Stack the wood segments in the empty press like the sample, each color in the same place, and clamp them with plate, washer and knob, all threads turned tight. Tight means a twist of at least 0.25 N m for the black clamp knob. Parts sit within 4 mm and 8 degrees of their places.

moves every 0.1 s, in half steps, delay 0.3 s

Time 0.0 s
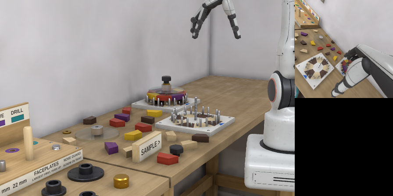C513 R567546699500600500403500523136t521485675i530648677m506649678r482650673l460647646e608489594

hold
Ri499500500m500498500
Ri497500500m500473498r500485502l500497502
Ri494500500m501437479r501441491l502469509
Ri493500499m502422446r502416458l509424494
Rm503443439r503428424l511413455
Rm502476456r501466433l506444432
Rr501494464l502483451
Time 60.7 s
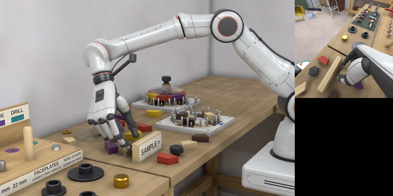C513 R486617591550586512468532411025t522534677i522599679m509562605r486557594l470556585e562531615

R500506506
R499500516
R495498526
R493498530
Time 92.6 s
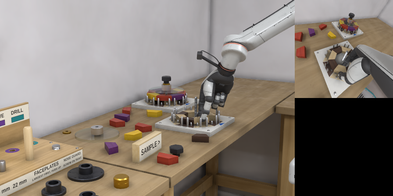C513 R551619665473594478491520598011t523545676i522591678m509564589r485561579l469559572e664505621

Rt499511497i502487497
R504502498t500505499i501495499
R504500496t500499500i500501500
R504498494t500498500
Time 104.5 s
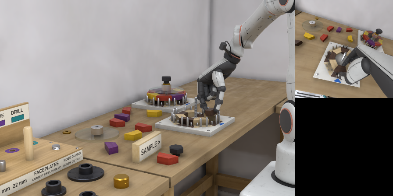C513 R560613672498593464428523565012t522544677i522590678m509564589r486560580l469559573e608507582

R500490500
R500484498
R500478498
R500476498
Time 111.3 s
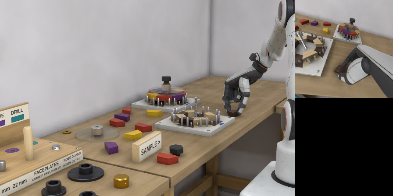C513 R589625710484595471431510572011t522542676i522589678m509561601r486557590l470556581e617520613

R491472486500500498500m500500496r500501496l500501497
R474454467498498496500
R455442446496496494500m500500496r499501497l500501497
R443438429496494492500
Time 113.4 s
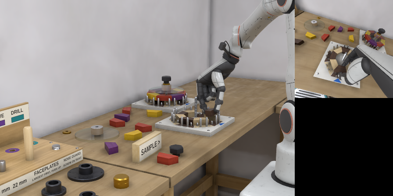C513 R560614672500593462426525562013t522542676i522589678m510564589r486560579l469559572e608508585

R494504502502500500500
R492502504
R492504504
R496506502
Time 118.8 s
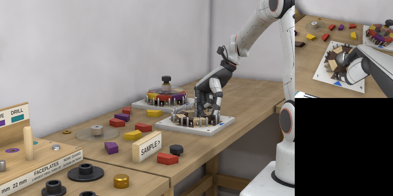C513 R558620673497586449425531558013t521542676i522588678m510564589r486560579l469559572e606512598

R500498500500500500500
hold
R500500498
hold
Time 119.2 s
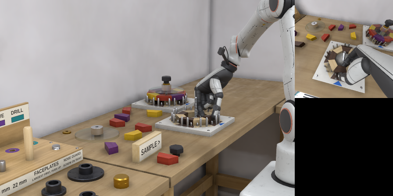C513 R558620673496586450424530558013t521542677i522588678m510564589r486560579l469559572e606512598

hold
Rt502516496
hold
R500498498
R498494500498498500500
hold
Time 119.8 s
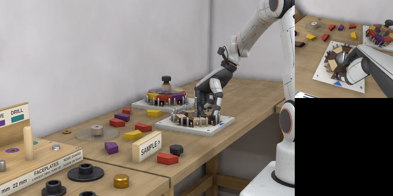C513 R558620673496586450424530558013t521542676i522588678m510564589r486560579l469559572e606512598

R498496500
R500500498
R502504498
R502506496
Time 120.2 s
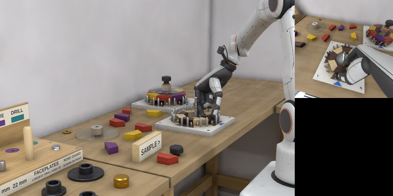C513 R557620674496586449424531557013t522542677i522588678m510564589r486560579l469559572e606512598

R504508496
R506512496
R508514494500500498500
R500498498500500500500
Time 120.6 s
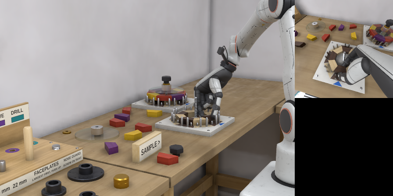C513 R557620673496586449424531557013t522542677i522588678m510564589r486560579l469559572e606512598

R498498500500500498500
hold
R500500498
hold
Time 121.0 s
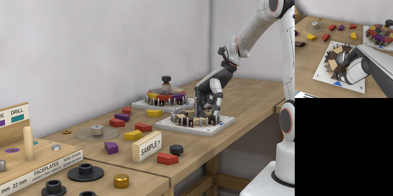C513 R558620673496586449424530557013t522542677i522588678m510564589r486560579l469559572e606512598

hold
R502500496
R504498496
R506500496
R506500496
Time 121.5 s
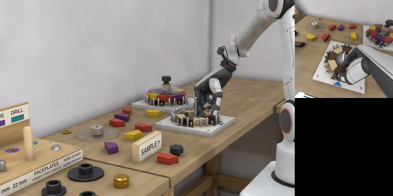C513 R557620673496586449424531558013t522542677i522588678m510564589r486560579l469559572e606512598

hold
hold
hold
R502500496t500507498i501493498
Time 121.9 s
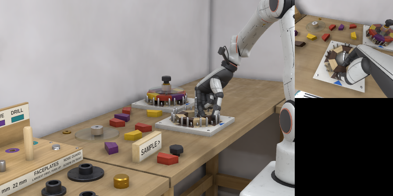C513 R558620673496586449424530558012t522542677i522589678m510564589r486560579l469559572e606512597

R504498496t500501500i500499500
R506498496t500499500i500501500
R508496494t500497500i500501500
Rt500496500i500501499
Rt499495500i500500499
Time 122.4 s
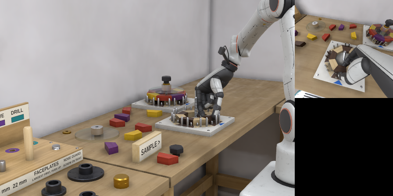C513 R558620673496586449424531558013t522543676i522590678m510564589r486560579l469559572e606512597

Rt498494500i500500499
Rt498493501
Rt497489501i500503500m500499503r500499502l500499502
R500494500t496486501i500505500m500499508r500496504
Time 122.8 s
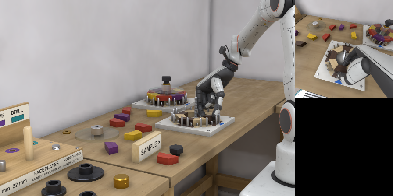C513 R559619672496586449424531558015t524543676i521594678m510564589r486560579l469559572e606512596

R498486502t496485501m499499508r500498509l501497507
R500474502t496485501i500502500m499500509r500499506l501499504
R502464500t496487501m499502505r500500504l501498508
R506450498502498500500t499496501m500500503r500500503
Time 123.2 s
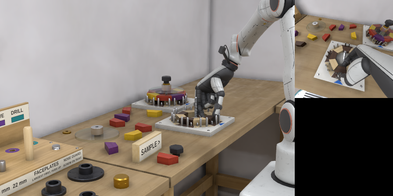C513 R558619673496586449424531558020t523539675i521597678m510563594r486558582l469558574e606512597

R508434498502496502500t501506500m500500503l501499505
R503420488504496504500t502508500m500500503r500500503
R491416472508494504500t502507500m500500503r500500503l500500502
R458432448510490506500m500500503r500500503l500500501
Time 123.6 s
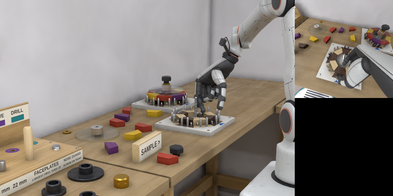C513 R559610673497587450424530557033t519526677i522599678m509563600r486557589l470556583e607511594

R429458431510488506500
R410478422512486507500m500499502
R408488420512486509500
R406494418512488509500
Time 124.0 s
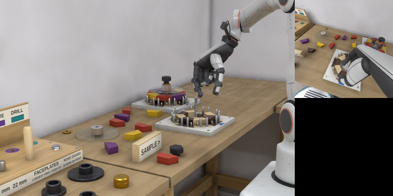C513 R554595665496590456420523555025t521535677i522599678m509562604r486557593l469556585e608507583

R404498418515488511500
R404500418515486513500
R404504420515486513500
R406512424513488513500
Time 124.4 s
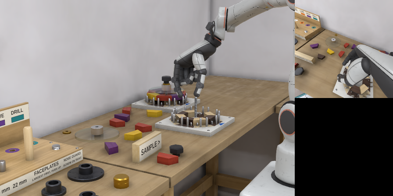C513 R534592649495594465413514548024t522535677i522599678m509562605r486557593l470556585e610506569

R410526424513488513500
R419550432511488514500
R433572443511490514500
R456586462509492512500
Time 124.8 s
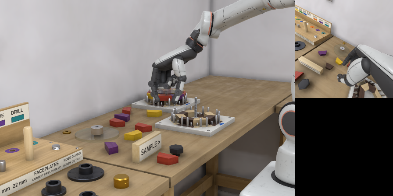C513 R513594632491596475408502539024t522535677i522599678m509562605r486557593l470556585e614505562

R477584477506494510500
R492564490
R500540498502500506500
R502518502
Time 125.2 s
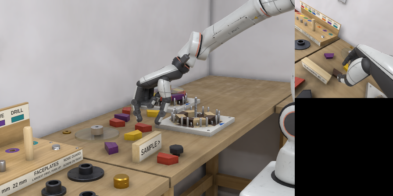C513 R500610621486597481405493531024t522535677i522599678m509562605r486557593l470556585e612505565

hold
hold
R502500500
hold
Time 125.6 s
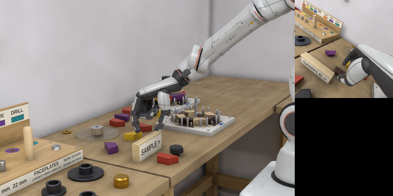C513 R499618620484597482405490530024t522535677i522599678m509562605r486557593l470556585e609506568

hold
hold
R502500502
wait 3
R500512500t500505500i500496500
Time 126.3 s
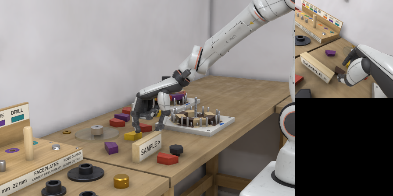C513 R500618621484597482405489530024t522535677i522599678m509562605r486557593l470556585e608506568

R500526498
R500532498t500505500i500496500
R500524500t500505500i500496500
R502512500t499505500i499496500
R502504500i499496500
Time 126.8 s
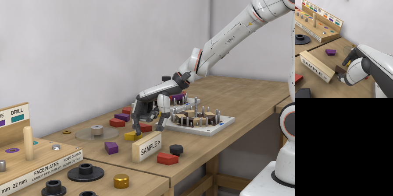C513 R500621620484597482405490530019t522538677i522596678m509562605r486557593l470556585e607506569

Rt500505500i500495500
Rt500503499i500496499
Rt501508497i502491497m500500497r500500497l501500497
Rt501514496i502486496m500499495r500500496l501501496
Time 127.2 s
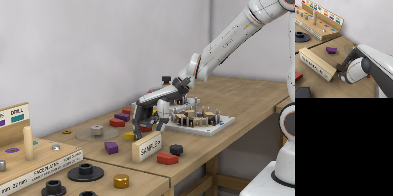C513 R499624620484597482405490530013t521543677i521593678m509562605r486557593l470556585e605506570

Rt501515496r500500496
Rm500500495r500500496l501501496
R500496500m500500495r500500496
R500484500500502500500t502514496i502487496r500501496l501501497
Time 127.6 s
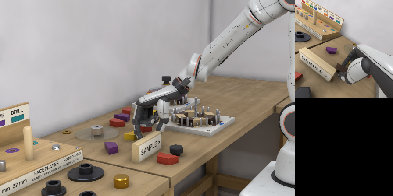C513 R499625620484597482405490530010t521544676i522590678m509561602r486557590l470556582e605506570

R502470500500504500500m500500496r499501496l500501497
R504448502500510500500m500500496r499501496l500501497
R506432504500516500500
R512420507500522500500m500501496r500501497l500501497
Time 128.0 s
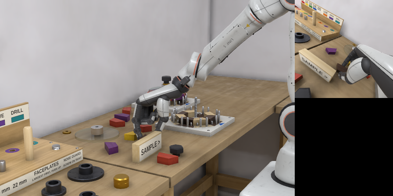C513 R499622620483597482406490531010t521545676i522591678m509561596r486558586l470557578e606506570

R517416513500526500500
R523416523502528500500
R532422533502532500500m500502498r499502498l500501498
R548428550500538500500
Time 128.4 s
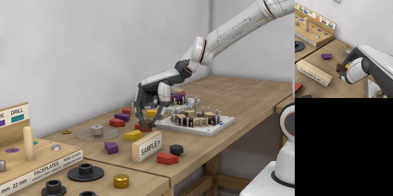C513 R501607622480597485411489544010t521545676i522591678m509562592r486559582l469559574e615505562

R563440567502544500500
R576458579502550498500
R580476584502552498500
R582488586504552498500
